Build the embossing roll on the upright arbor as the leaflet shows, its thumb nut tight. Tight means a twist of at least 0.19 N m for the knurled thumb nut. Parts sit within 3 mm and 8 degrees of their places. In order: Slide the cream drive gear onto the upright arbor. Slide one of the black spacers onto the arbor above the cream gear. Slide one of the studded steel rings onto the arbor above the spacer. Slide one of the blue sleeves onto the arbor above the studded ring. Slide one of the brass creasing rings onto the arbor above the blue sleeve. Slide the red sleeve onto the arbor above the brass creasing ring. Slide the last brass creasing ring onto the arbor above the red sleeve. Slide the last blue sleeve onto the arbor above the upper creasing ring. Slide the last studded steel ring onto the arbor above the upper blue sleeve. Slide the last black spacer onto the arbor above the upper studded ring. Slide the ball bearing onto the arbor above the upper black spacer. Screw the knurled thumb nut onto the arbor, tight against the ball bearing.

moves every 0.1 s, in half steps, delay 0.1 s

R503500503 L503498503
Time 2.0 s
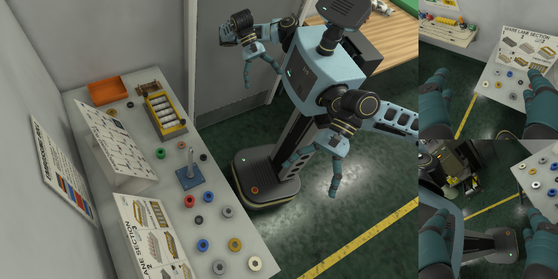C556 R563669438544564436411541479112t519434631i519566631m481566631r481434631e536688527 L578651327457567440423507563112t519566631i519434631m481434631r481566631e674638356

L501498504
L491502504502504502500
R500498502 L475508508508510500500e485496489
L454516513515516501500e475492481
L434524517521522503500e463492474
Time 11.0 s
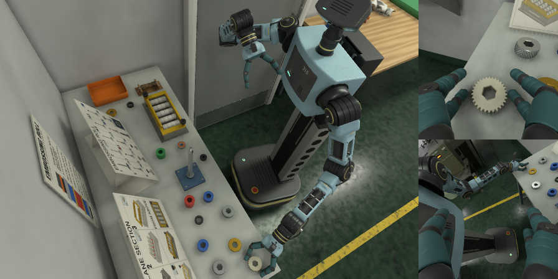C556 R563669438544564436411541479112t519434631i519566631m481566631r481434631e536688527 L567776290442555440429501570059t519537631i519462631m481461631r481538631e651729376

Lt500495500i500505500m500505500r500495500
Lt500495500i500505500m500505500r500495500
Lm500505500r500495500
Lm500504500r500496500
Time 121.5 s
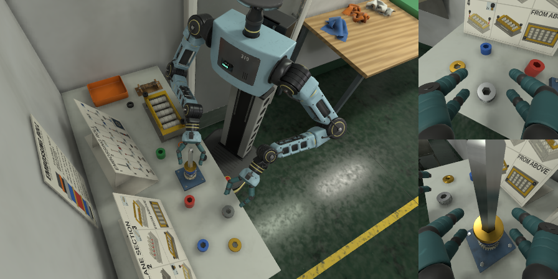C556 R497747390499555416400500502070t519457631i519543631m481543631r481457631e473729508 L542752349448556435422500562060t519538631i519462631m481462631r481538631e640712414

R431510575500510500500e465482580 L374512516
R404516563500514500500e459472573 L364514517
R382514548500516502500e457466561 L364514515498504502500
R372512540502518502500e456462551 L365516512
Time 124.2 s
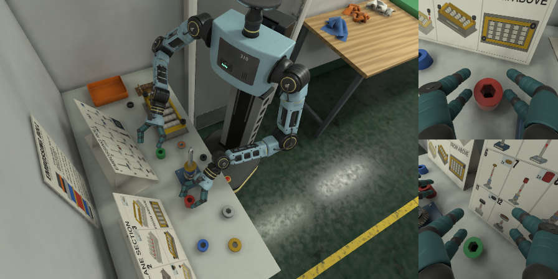C556 R450750411482556419402500521070t519457631i519543631m481543631r481457631e456714532 L498771351443554438427500568053t519535631i519466631m481466631r481534631e601731413

hold
hold
Lt500495500i500505500m500505500r500495500
hold
Lt500495500i500505500m500505500r500495500
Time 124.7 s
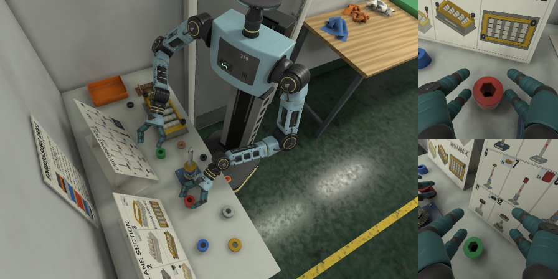C556 R450750411482556419402500521070t519457631i519543631m481543631r481457631e456714532 L498771352443554439427500569051t519533631i519467631m481467631r481533631e601731413

Lt500495500i500505500m500505500r500495500
Lt500495500i500505500m500505500r500495500
Lt500497499i500504499m500505499r500495499
Lt500496499i500508498m500510498r500491498
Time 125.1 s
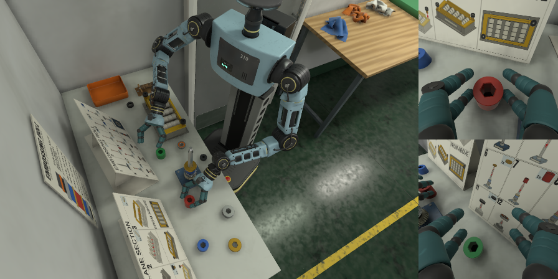C556 R450750411482556419402500521070t519457631i519543631m481543631r481457631e456714532 L498771352443554439427500569039t519527631i519472631m481470631r481529631e601731413

Lt500493498i500512497m500515496r500485496
Li500511497m500515496
Lt500496499
Lt500505501i500492502m500503500r500497500
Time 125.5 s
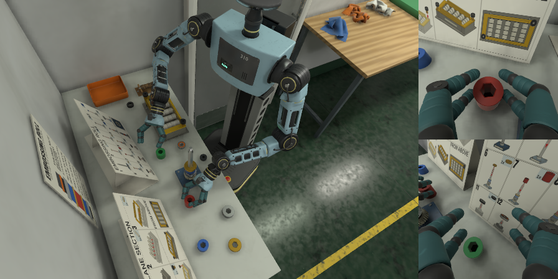C556 R450750411482556419402500521070t519457631i519543631m481543631r481457631e456714532 L498771352443554439427500569022t519521629i519483628m481472631r481528631e601731413

Lt500506502i500490503
L502494500m500504500r500496500
L505474503500506500500m500505500r500495500
L509446504500512500500m500506500r500494500
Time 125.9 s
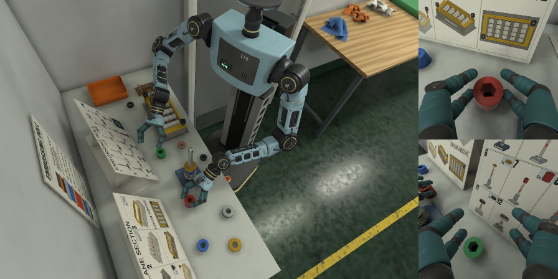C556 R450750411482556419402500521070t519457631i519543631m481543631r481457631e456714532 L498771351442554439427500569035t519526631i519475631m481471631r481529631e601731412

L518414506500520500500m500506499
L525392509500528500500m500507499r500493499e566450431
L529380512500536500500e576430419
L530376516500542500500m500508498r500492498e575414415
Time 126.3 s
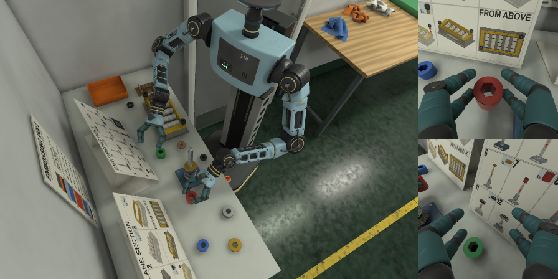C556 R450750411482556419402500521070t519457631i519543631m481543631r481457631e456714532 L501755353435554447437500578036t519526631i519474631m481471632r481529632e612723402

L527376520500544500500r500491498e570404420
L524378523500546500500m500509498
L521382528500546500500r500491498
L518384533500546500500r500490498
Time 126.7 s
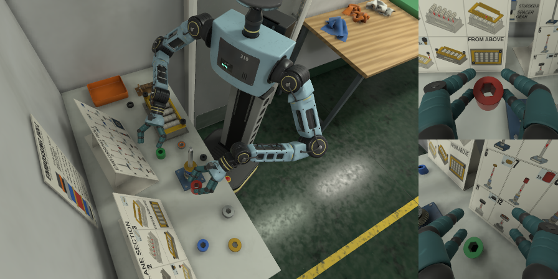C556 R450750411482556419402500521070t519457631i519543631m481543631r481457631e456714532 L505734357424555466459500591036t519526631i519474631m481471632r481529632e623706389

L514384542500546502500m500510498
L507384550500546502500r500489497
L495390561500544502500m500511497
L484398571500542500500r500488497
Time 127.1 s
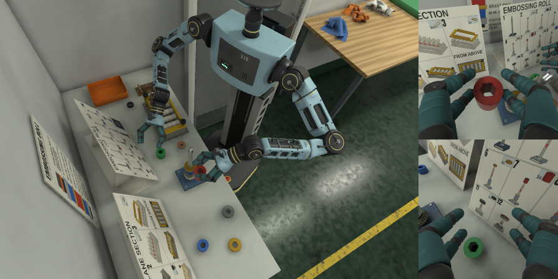C556 R450750411482556419402500521070t519457631i519543631m481543631r481457631e456714532 L507714364417554488486500599036t519526631i519474631m481471632r481528632e628693383

R500500502 L468416583500540500500m500512497
L457438588500536500500r500488497
L454474576500526500500m500513497r500487497
L459500554
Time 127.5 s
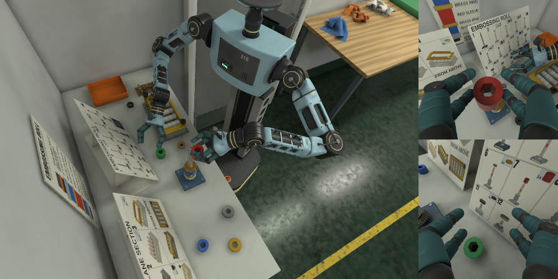C556 R450750411482556419402500521070t519457631i519543631m481543631r481457631e456715532 L501701379417555507508500600036t519526631i519474631m481472631r481528631e618695379

L474510531500506502500m500514497r500486497
hold
Lr500486496
Lm500515497r500485496
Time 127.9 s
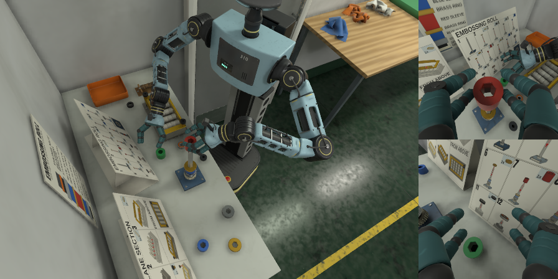C556 R450751411482556419402500521070t519457631i519543631m481543631r481457631e456714532 L497702384417554510513500599036t519526631i519474631m481472631r481528631e615697379

hold
L500502502t500502500i500497500m500513497r500487496
L502516502500502498500
L505532503
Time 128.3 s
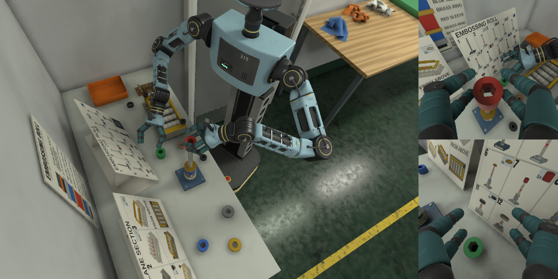C556 R450751411482556419402500521070t519457631i519543631m481543631r481457631e456714532 L497703384417554511513500599039t519528631i519472631m481471631r481528631e615697379

L505538503
L503538503r500488497
L502534502
L502534502
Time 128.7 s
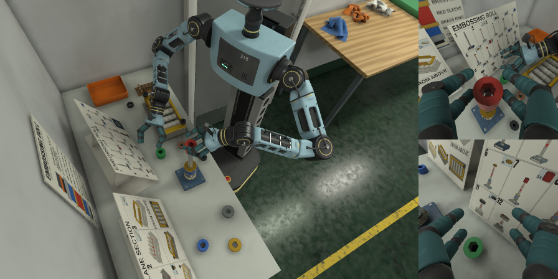C556 R450750411482556419402500521070t519457631i519543631m481543631r481457631e456714532 L497710384417555511514500599041t519528631i519471631m481471631r481528631e616699381

L502538502m500513496
L500550502
L500570502
L502590502
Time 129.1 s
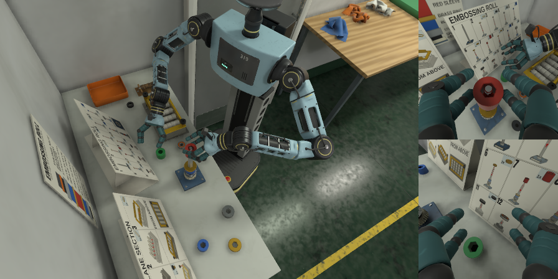C556 R450750411482556419402500521070t519457631i519543631m481543631r481457631e456714532 L497719384417555511514500599041t519528631i519471631m481472631r481529631e618702383

L502602502e508522519
L502602502r500488498
L502584502
L502562502m500512497r500487498
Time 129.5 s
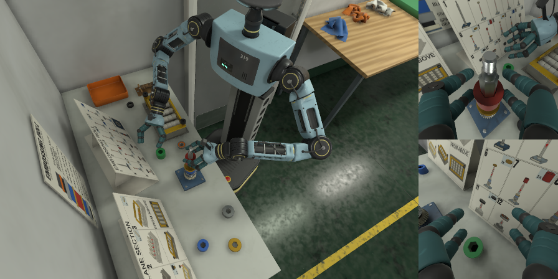C556 R450750411482556419402500521070t519457631i519543631m481543631r481457631e456714532 L497736384417555512514500599041t519528631i519471631m481472631r481529631e619706386

L502536502
Lm500512498
hold
hold
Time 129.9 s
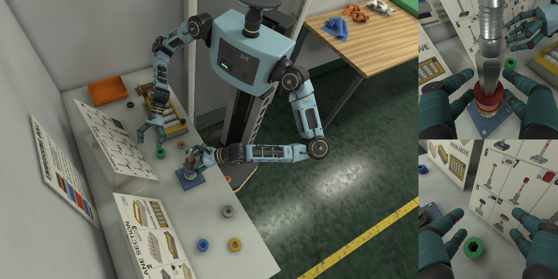C556 R450750411482556419402500521070t519457631i519543631m481543631r481457631e456714532 L497741384417555512514500599041t519528631i519471631m481472631r481529631e618707387

Lt500506500i500494500m500506499r500493498
Lt500515500i500485500m500494500r500504499
Lt500514500m500492500r500507500
Lm500490500r500509500
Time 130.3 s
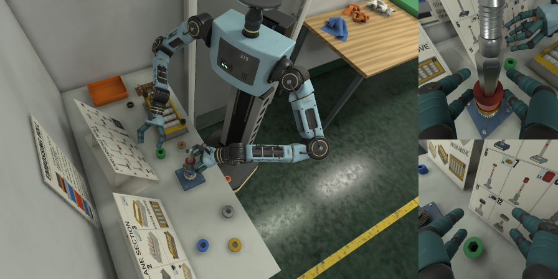C556 R450751411482556419402500521070t519457631i519543631m481543631r481457631e456714532 L497741384417555511514500599063t519540631i519461631m481468631r481531631e618707387

Lm500490500r500510500
Lm500492500r500509500
Lm500494500
Lr500504500
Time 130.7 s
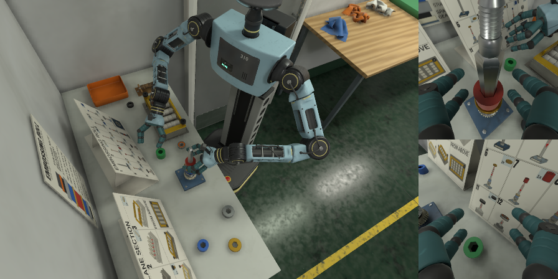C556 R450751411482556419402500521070t519457631i519543631m481543631r481457631e456714532 L497741384417555511514500599070t519543631i519457631m481458631r481542631e618707387

hold
hold
L502498502
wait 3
L506498499
L527494494500496500500
L554490484500492500500
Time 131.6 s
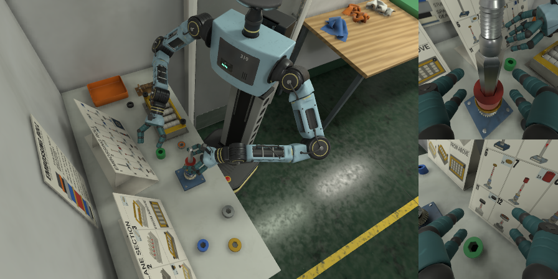C556 R450751411482556419402500521070t519457631i519543631m481543631r481457631e456714532 L499741384417555511513500599070t519543631i519457631m481457631r481543631e620706387

L579492461500488502500
L592502438500484502500
L591516415500480500500
L582528401500478500500
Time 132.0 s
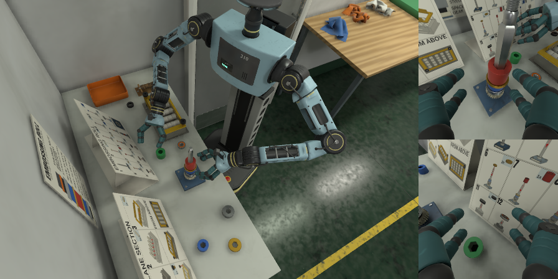C556 R451750411482556419402500521070t519457631i519543631m481543631r481457631e456714532 L514741374416554503504500600070t519543631i519457631m481457631r481543631e633695388

L570538392500476500500
L562544387498476500500
L560546388498474498500
L559548388500472498500
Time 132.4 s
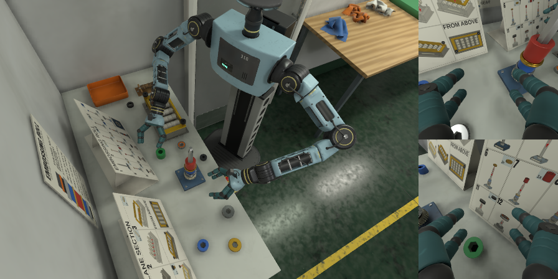C556 R450751411482556419402500521070t519457631i519543631m481543631r481457631e456714532 L525748354416554491490500599070t519543631i519457631m481457631r481543631e636692389

L559548388500472500500
L556548387500474500500
L558548386498474500500
L557548389498474498500
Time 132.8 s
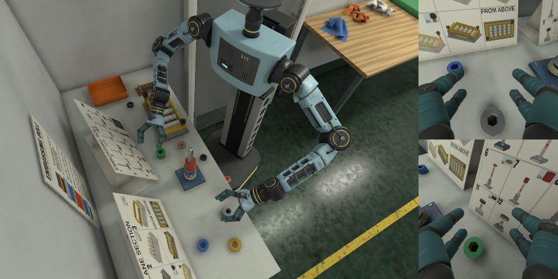C556 R450750411482556419402500521070t519457631i519543631m481543631r481457631e456714532 L535756333419554479474499597070t519543631i519457631m481457631r481543631e634699391

L557548391498476498500
L554546395500480498500e449542493
L545540412500484498500e448534489
L534534435500488498500e454524488
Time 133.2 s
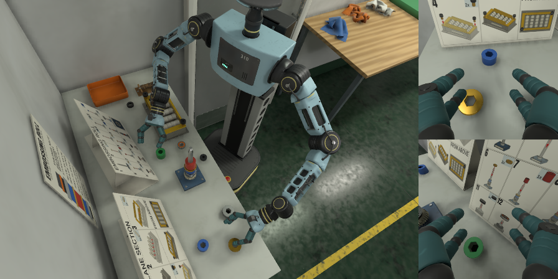C556 R450750410482556419402500521070t519457631i519543631m481543631r481457631e456714532 L546765313422554469463500593071t519543631i519457631m481457631r481543631e626707391

L521522465
hold
hold
L498498502500500500500
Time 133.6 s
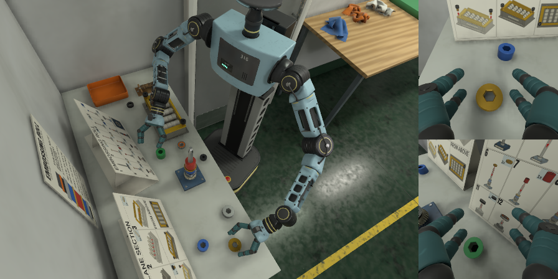C556 R450750410482556419402500521070t519457631i519543631m481543631r481457631e456714532 L548768309423554466460500592071t519543631i519457631m481457631r481543631e623708390

hold
hold
L495516503500492500500i500501500m500501500r500499500
L493532504500484500500t500496500i500507500m500506500r500494500
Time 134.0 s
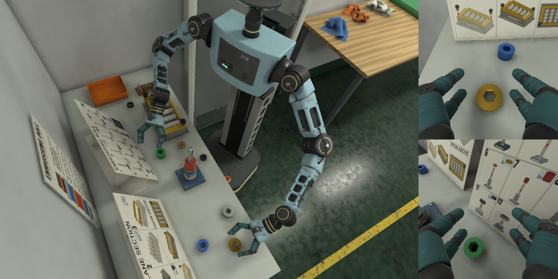C556 R450750410482556419402500521070t519457631i519543631m481543631r481457631e456714532 L548768308423554466459500591070t519543631i519457631m481457631r481543631e622709390

L493542504500482500500t500497500i500503500m500503500r500497500
L494540501500486500500t500496500i500506500m500506500r500494500
L497526503t500499500i500499500m500499500r500501500
L498512502t500501500m500499500r500501500
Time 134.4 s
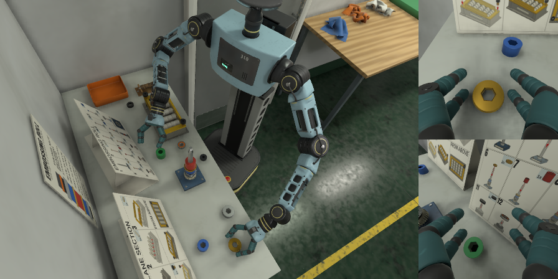C556 R450750411482556419402500521070t519457631i519543631m481543631r481457631e456714532 L547775308426554459451499587062t519540631i519462631m481461631r481539631e619712392

L500502502t500501500
hold
hold
Lt500494500i500506500m500506500r500494500
Lt500488500i500512500m500511500r500488500
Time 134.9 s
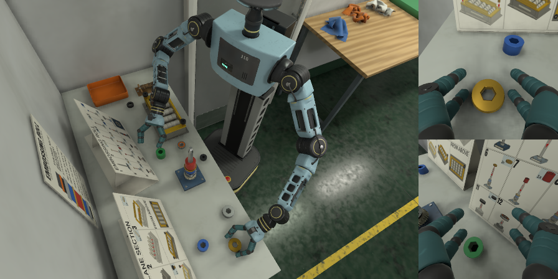C556 R450750411482556419402500521070t519457631i519543631m481543631r481457631e456714532 L547776308427554459451500587063t519539631i519460631m481461631r481539631e619713392

Lt500495500i500504500m500504500r500496500
Lt500493499i500513498m500514498r500487498
Lt500485496i500526493m500528493r500473493
Lt500474491i500539484m500543483r500459483
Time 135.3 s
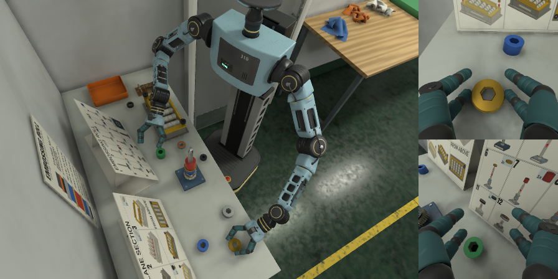C556 R450750411482556419402500521070t519457631i519543631m481543631r481457631e456714532 L547776308427554459451500587035t519527630i519476629m481466631r481533631e619713392

Lt500480492i500531486
Lt500510503i500483505m500506500r500496500
Lt500517507m500507500r500495501
Lm500508500
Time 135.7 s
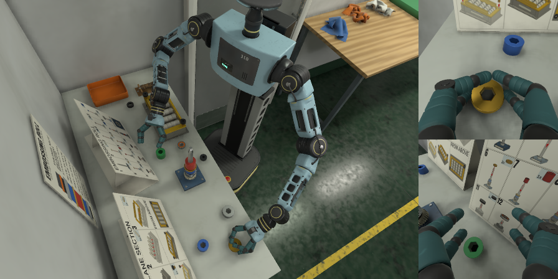C556 R450750411482556419402500521070t519457631i519543631m481543631r481457631e456714532 L547776308427554459451500587022t519522629i519484628m481466631r481534631e619713392

Lm500509500r500492500
Lm500511499r500491499
Lt500501500r500489499
Lm500512499
Lm500513498r500487498
Lm500514498r500486498
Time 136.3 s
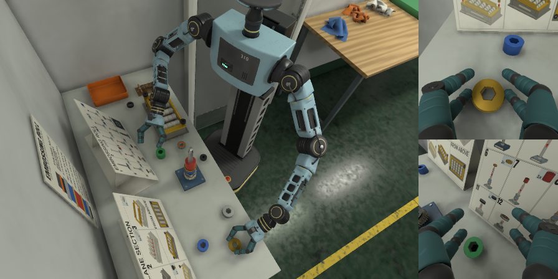C556 R450750411482556419402500521070t519457631i519543631m481543631r481457631e456714532 L547776308427554459451500587040t519528631i519472631m481467632r481534632e619712392

L498496502t500504500i500496501m500512498r500489498
L496474511
L491448523t500503500m500512497r500488497
L481416543498502500500i500499500m500513497
L471398562498504500500
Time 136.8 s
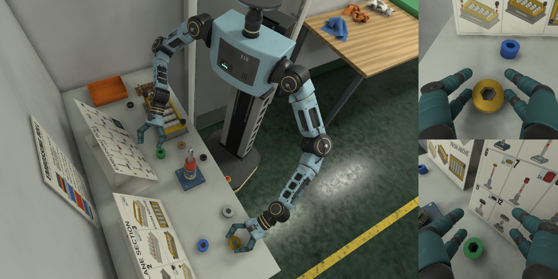C556 R450751410482556419402500521070t519457631i519543631m481543631r481457631e456714532 L545769311427555459451500587047t519532631i519469631m481467632r481533631e626707391

L462392574500510500500
L459394581500516502500m500513497r500487497
L456398584500520502500m500514497
L452398587500524502500r500486497
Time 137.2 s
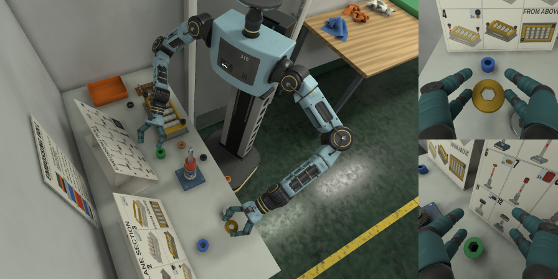C556 R450751410482556419402500521070t519457631i519543631m481543631r481457631e456714532 L539750325425555464457501590047t519532631i519469631m481467631r481534631e636689387

L448400588500526500500
L447404590500526500500r500485497
L445406591500526500500m500515497
L443408591500528502500
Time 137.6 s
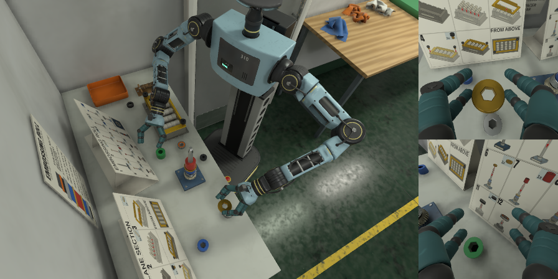C556 R450750410482556419402500521070t519457631i519543631m481543631r481457631e456714532 L530734340420555475471501596047t519532631i519469631m481467631r481533631e639680387

L441412593500528502500r500484497
L439414594500526500500
L438418596500524500500m500516497e480512486
L436420597500520500500r500483497e469522480
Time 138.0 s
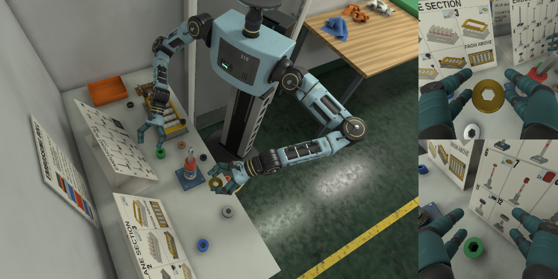C556 R450750410482556419402500521070t519457631i519543631m481543631r481457631e456714532 L519719357418555488485500599047t519532631i519469631m481467631r481533631e637679386

L434426597500518502500
L430432598500512502500m500517496
L426444597500508502500r500482497
L425458593
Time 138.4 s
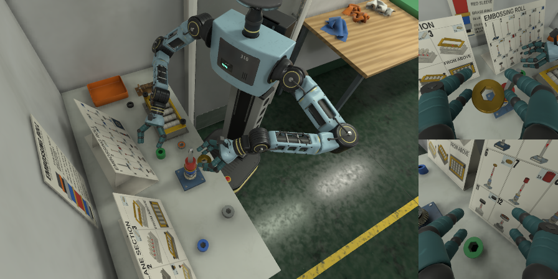C556 R450750411482556419402500521070t519457631i519543631m481543631r481457631e456715532 L507708374417555494494500600047t519532631i519469631m481467631r481533631e628687381

L435484574
L450506550m500518496r500481497
L471512525r500481496
hold
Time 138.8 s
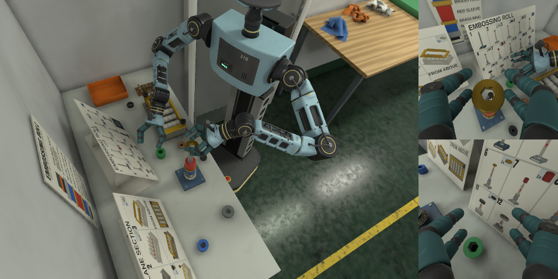C556 R450751411482556419402500521070t519457631i519543631m481543631r481457631e456714532 L496707384416555495494500600047t519532631i519469631m481467631r481533631e616696379

hold
Lm500519496r500480496
hold
L500500502t500502500i500498500m500517496r500482496
L503514503
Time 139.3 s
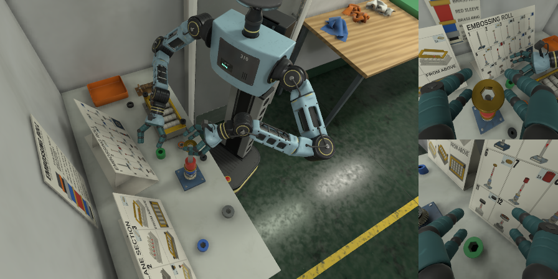C556 R450751411482556419402500521070t519457631i519543631m481543631r481457631e456714532 L496707384416555495494500600047t519532631i519469631m481467631r481533631e616696379

L505528503
L507534503
L504534501
L502532502m500517497
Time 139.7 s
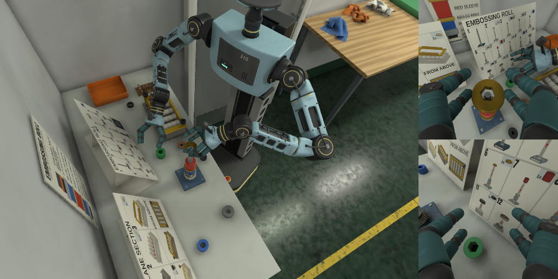C556 R450750411482556419402500521070t519457631i519543631m481543631r481457631e456714532 L497712384416555495494500600050t519533631i519467631m481467631r481533631e617698380

L502532502
L502536502
L502546502r500483496
L502564502m500517497
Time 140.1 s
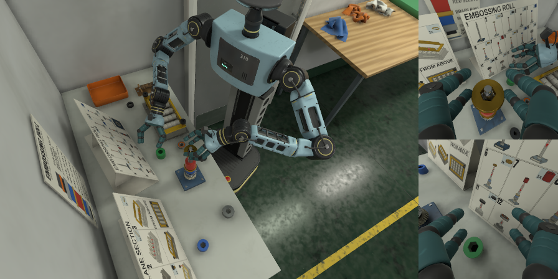C556 R450751411482556419402500521070t519457631i519543631m481543631r481457631e456714532 L497719384416554495494500600050t519533631i519467631m481467631r481533631e618700382

L502578502e504520516
L502574502e503518514
L502558502e500514510
L502532502
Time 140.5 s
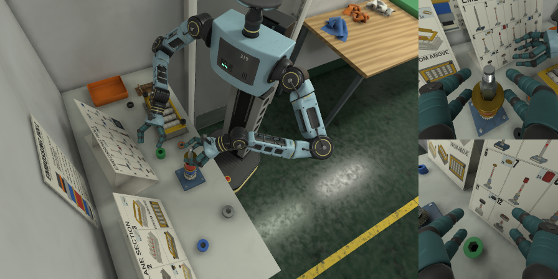C556 R450751411482556419402500521070t519457631i519543631m481543631r481457631e456714532 L497732384416554495494500600050t519533631i519467631m481467631r481533631e619703385

Lm500516496r500484496
L502502502
hold
hold
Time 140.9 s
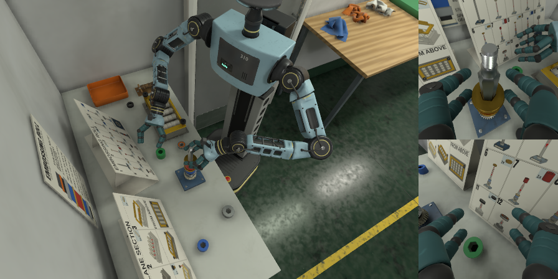C556 R450751411482556419402500521070t519457631i519543631m481543631r481457631e456714532 L497735384416554495494500600050t519533631i519467631m481467631r481533631e619704385

Lt500506500i500494500m500510498r500489498
Lt500510500i500490500m500505499r500495499
Lm500503500r500497500
Lm500502500r500498500
